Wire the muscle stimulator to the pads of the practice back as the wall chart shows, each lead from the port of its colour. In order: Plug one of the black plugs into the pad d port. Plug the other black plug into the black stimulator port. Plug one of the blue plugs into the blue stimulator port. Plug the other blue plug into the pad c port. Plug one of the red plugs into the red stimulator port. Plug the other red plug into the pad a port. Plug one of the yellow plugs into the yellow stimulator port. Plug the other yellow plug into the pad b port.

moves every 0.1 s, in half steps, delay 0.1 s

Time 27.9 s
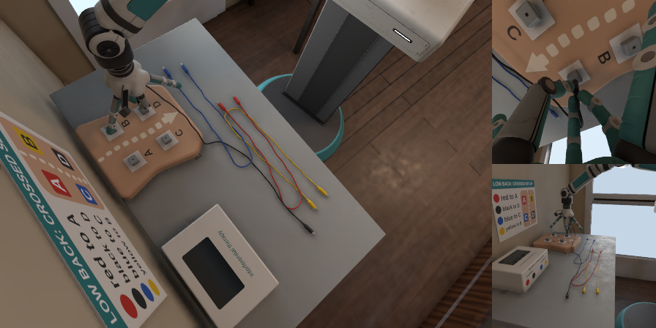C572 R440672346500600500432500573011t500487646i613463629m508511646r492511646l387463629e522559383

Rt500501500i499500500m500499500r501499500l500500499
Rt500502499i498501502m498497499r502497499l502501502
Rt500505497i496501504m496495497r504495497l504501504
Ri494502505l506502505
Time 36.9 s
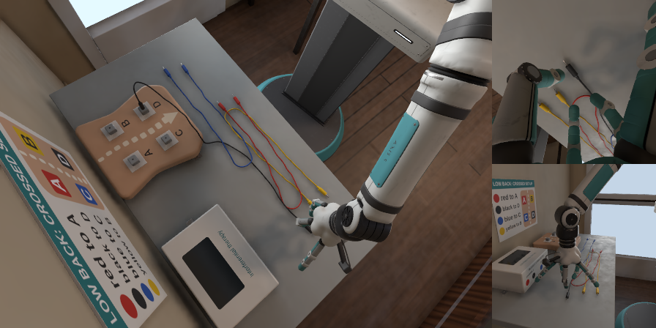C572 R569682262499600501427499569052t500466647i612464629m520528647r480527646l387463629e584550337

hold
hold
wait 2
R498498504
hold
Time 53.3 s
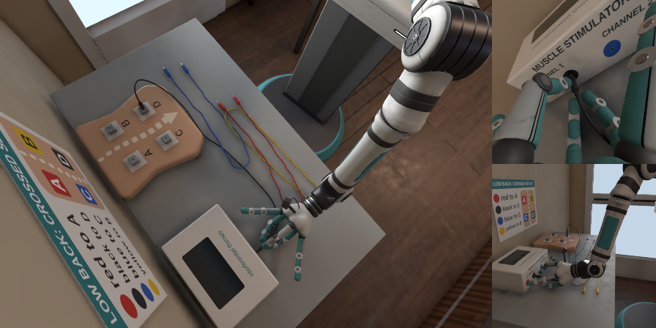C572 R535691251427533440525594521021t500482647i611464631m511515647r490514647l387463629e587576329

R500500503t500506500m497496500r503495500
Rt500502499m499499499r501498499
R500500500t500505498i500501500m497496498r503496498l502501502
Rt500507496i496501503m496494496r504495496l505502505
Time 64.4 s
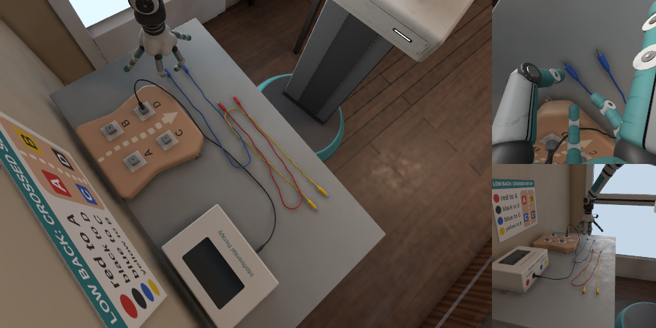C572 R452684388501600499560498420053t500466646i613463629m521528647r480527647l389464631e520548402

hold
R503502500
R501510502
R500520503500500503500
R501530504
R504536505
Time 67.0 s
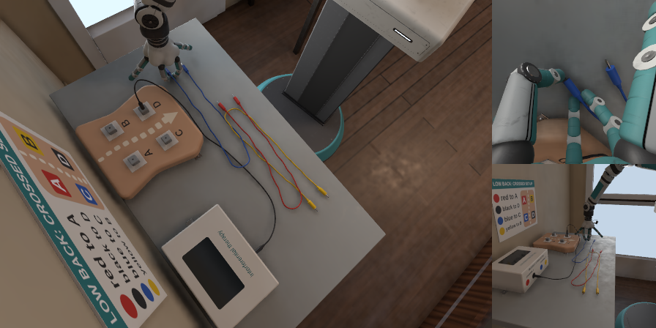C572 R452697388501600499561499421029t500466646i613463629m511515649r491512649l389464631e517557401

Rm494494499r505493497
Rm494495499r506491495
Rt500501500m492493496r507491493
Rm491491493r503497497
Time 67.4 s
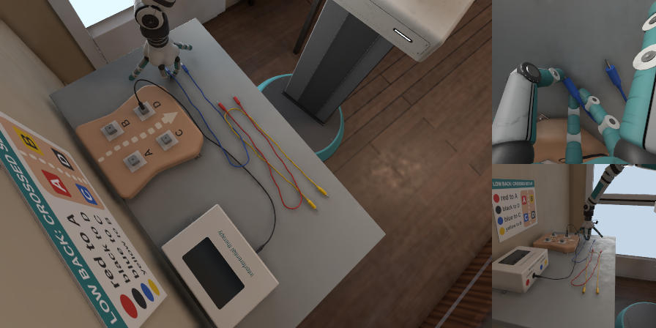C572 R452697388501600499561499421020t500465647i613463629m507509649r495506647l389464631e517557401

Rr501502500
Rm497498497r500505502
Rm499500499r501506502
R501500502502500503500m500501499
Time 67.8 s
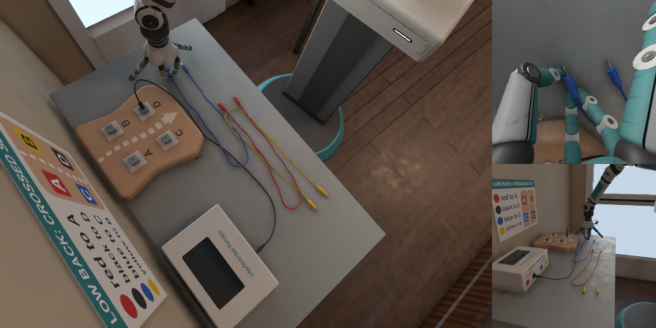C572 R452697389501600499561499421016t500466647i613463629m505506647r494501645l389464631e517557401

R503500500509500509500
R503500498517500513500m499499500
R505500496518500514500m499498500
R504500499520500518500m498497499
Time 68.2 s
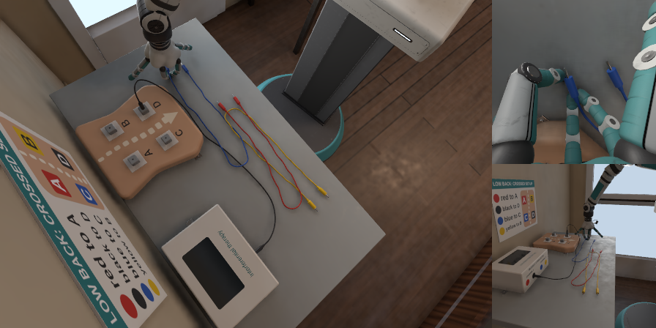C572 R452697389495600505561507421019t500466647i613463629m506508647r493505646l389464631e518555399

R503502498526500518500m497497499
R505502496531500522500m497496498
R505500496532500524500
R505500496532500524500m497500499
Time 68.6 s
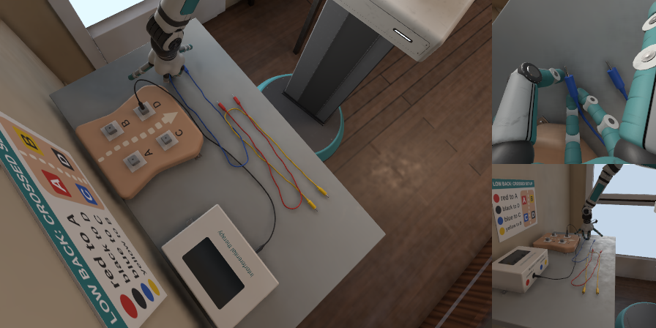C572 R452697388482596523558529424017t500466647i613463629m505505646r492505646l389464631e520554392

R505500496532502524500m499501500
R505500496530502525500
R502500496530500525500m499501500
R503498498528500522500m499501500
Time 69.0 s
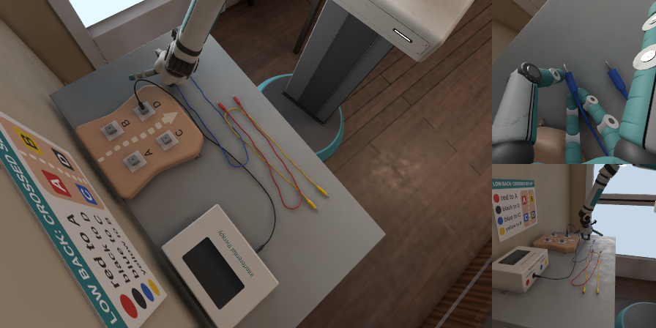C572 R452697388466583544550555433018t500466647i613463629m506505647r493505647l389464631e522558382

R502498499517500513500
hold
R501498502501500502500
hold
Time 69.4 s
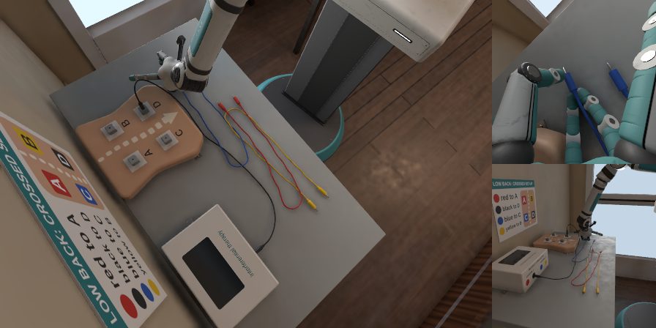C572 R452696388459573554544568441019t500466647i613463629m507506647r493506647l389464631e523562378

hold
Rt500513501
Rt500512502
Rt500514500
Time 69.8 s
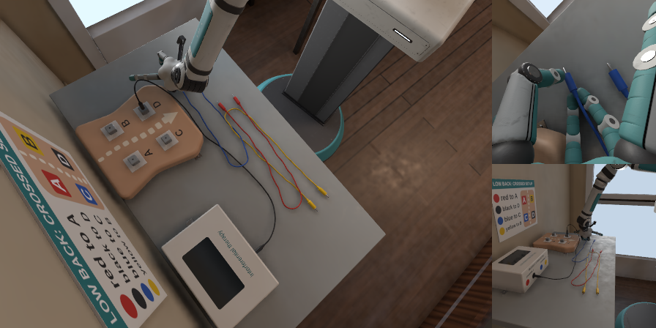C572 R452696388458573554544569442018t500468647i613463629m507506647r493506647l389464631e523562377

Rt500509499
Rt500508498
Rt500509497
Rt500510496
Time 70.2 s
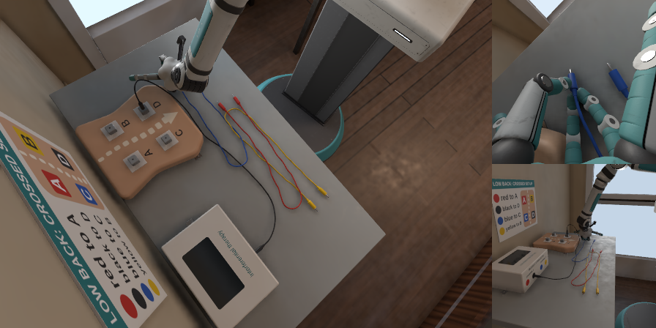C572 R452696388458573554544569442009t500482648i613463629m507506647r493506647l389464631e523562377

Rt500509496
Rt500507497m495499498
Rt500503498m493498497
Rt500500499m491497495
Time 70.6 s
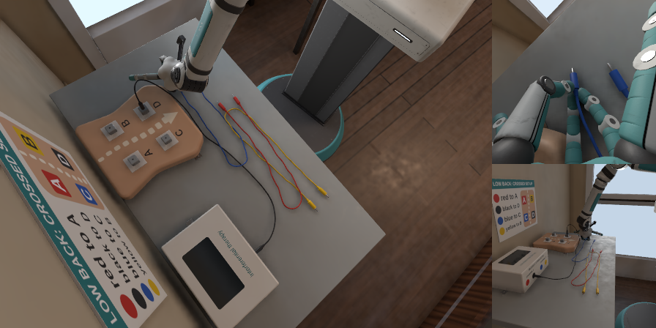C572 R452696388458573554544569442006t500487646i613463629m507508648r494507647l389464631e524562377

Rt500497500m490496494
Rt500495500m489496494
Rt500504500m501502500r501503500
R503496500t500503499i499500501m500498499r504499498l499500499
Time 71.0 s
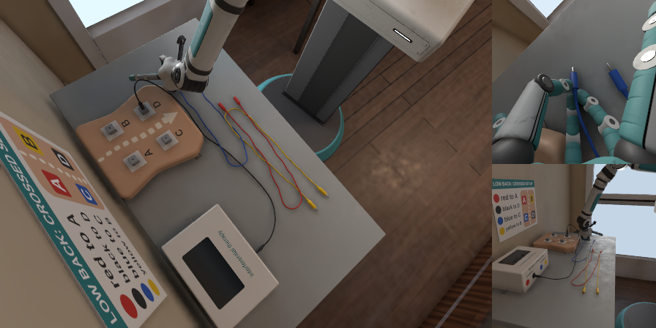C572 R452696388458573554544569442007t500483646i613463629m504507646r492506647l389464630e524562377

R503494500499498498500t500506498i495502504m498495498r507496497l501500501
R503492500t500506496i494502505m496493496r507494496l505502505
R501488502t500505497i494502505m495494496l507502506
R500480500t500502499i494502505m495496497r504498498l508502506
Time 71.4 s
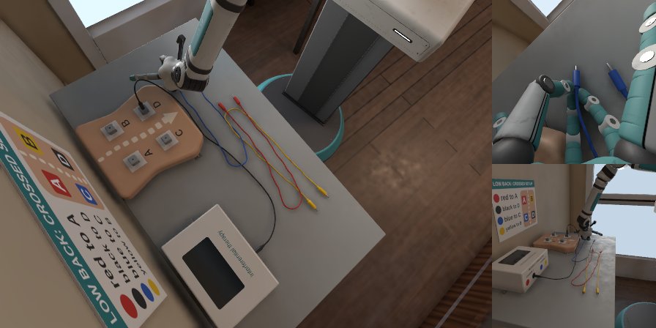C572 R452696388458573554545568442003t500488645i609465632m506506647r494505646l390464632e524561378

R500472500i494502505
R501470502t500501501i507498494m500505501r499506501l494498495
R503474500t500501501l491497492
R501482502t500499503l491497492
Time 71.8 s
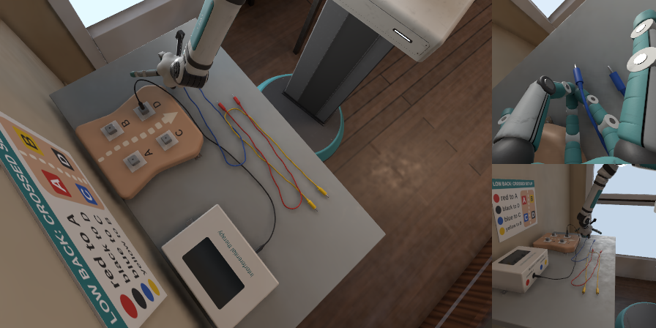C572 R452691388458573554545568442001t500490644i604466636m506505646r493504646l397466637e525557378

Rl496499496
R501498502l497500498
hold
Rl496499496
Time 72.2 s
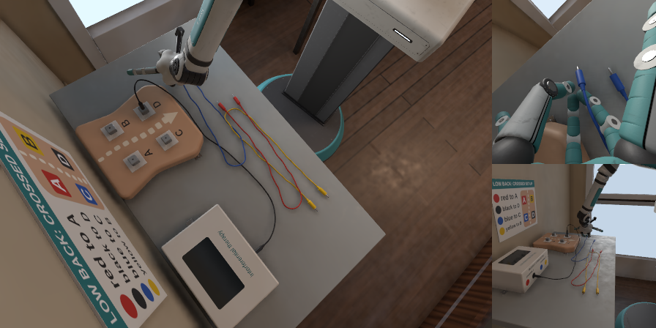C572 R452689388458573554545568442007t500489647i613464629m507509647r492509647l391464633e525555378

hold
R501502502
R501510502
R500516500500502500500
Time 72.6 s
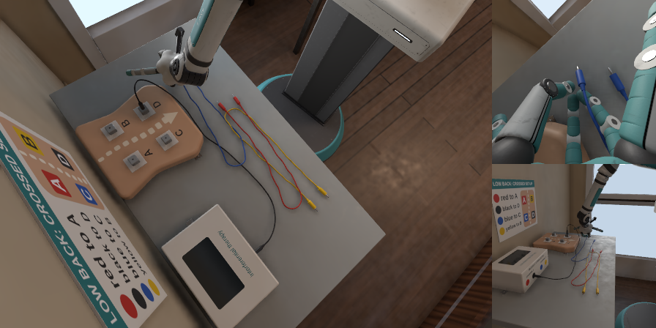C572 R452689388458573554545568442007t500489647i613463629m507510647r492509647l387464629e525556378

R500518500
R503518500
R501518502
R501514502
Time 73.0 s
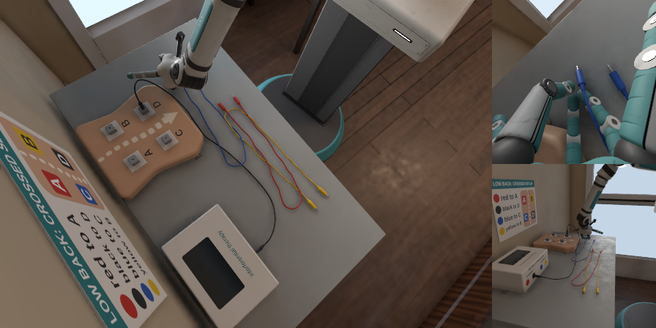C572 R452693388459573554544568442007t500489647i613463629m507510647r492509647l387464629e524559378

hold
hold
hold
R503498500498498497500t500497500m501502500r499503500
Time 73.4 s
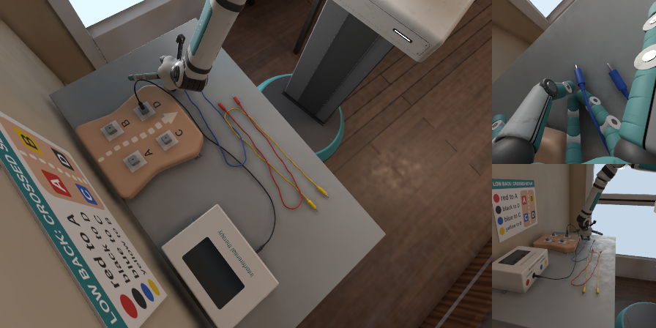C572 R452695388459573554544568442007t500489647i613463629m507509647r492509647l387464629e524561378

R501496502494498495500t500493500m504505500r497506500
R501496504487500489500t500490500m505508500r495508500
R501498504481500484500t500489500m507509500r494509501
R499498506474500482500t500489500m507510500r493510501
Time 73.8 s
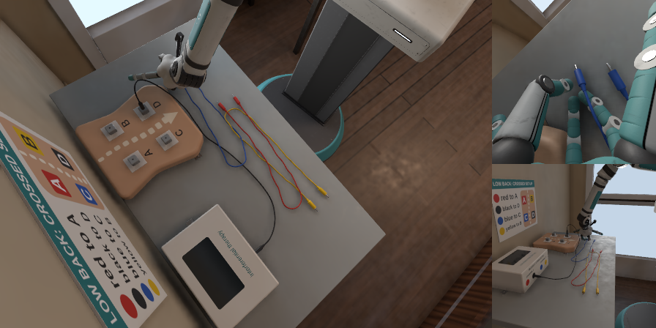C572 R452695388462578550548563439017t500483647i613464629m510513647r490513646l387464629e523559380

R498496504473500480500t500489500m508511500r492511500
R499498506472500478500t500490500m509513500r491513500
R499500506472500478500m508512500r492513500
R498498504472502478500m508511501r491511501
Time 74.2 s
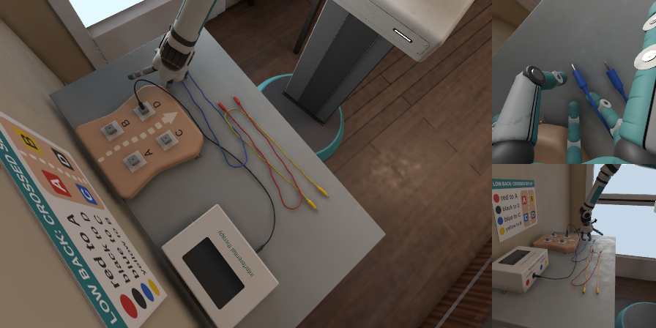C572 R453695388475591534556542429041t500469647i613464629m517522645r484522645l387463629e522554387

R497498502472502478500m506509502r492509502
R494498502472502481500r492507502
R494498502474502482500r493504501
R497494502478500484500m498497501r495501501
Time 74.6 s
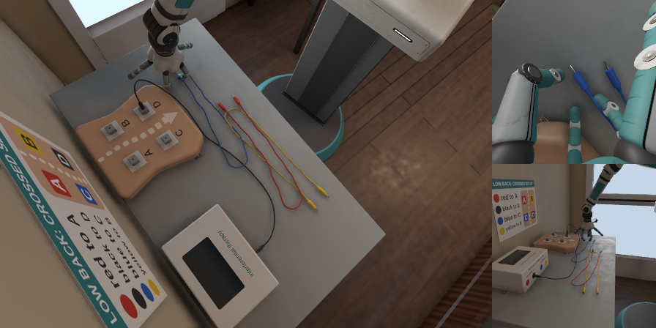C572 R452696389490598514560518422059t500466647i613464629m524533647r479532646l387463629e519553396

R500492500483500487500m496495500r496499501
R503484500490502493500m496494500r498498501
R504478502r500497500
R502468503r504496500
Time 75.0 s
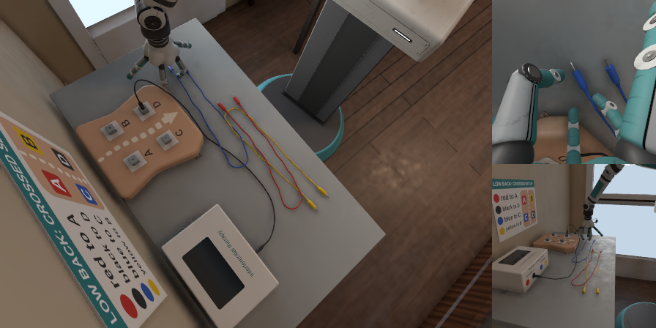C572 R452694388499600502561502421059t500466647i613464629m521530647r475533647l387463629e518554400

R503462500r505496499
R502458499
R503462500
R503476500
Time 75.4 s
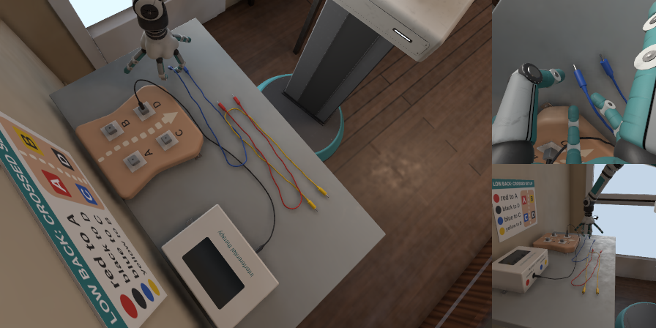C572 R452687389499600502561502421053t500466647i613464629m520528647r479528647l387463629e520548401

hold
hold
hold
hold
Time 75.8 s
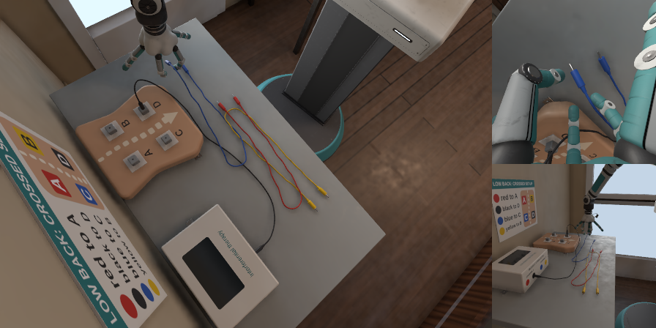C572 R452684389499600502561502421053t500466647i613464629m520528647r479528647l387463629e521547401

hold
hold
R503512500t500497500m502502500r499502500
R504526502t500493500m504505500r497505500
